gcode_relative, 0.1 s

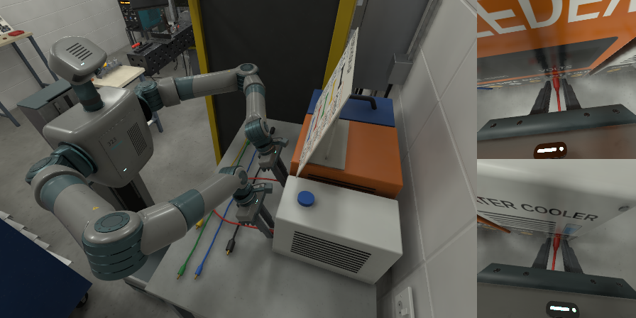R 699 -67 61, 47 0 -88, 0 -100 0, 28. L 699 162 60, 47 0 -88, 0 -100 0, 28. Base. Camera 782 -477 820, -29 65 -71, 93 35 -6

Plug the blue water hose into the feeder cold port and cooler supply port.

T1 G91 G1 X-6.2 Y-1.3 Z8.4 A0.0 B0.1 C-0.5 S28.4
T2 G91 G1 X-6.0 Y0.9 Z7.3
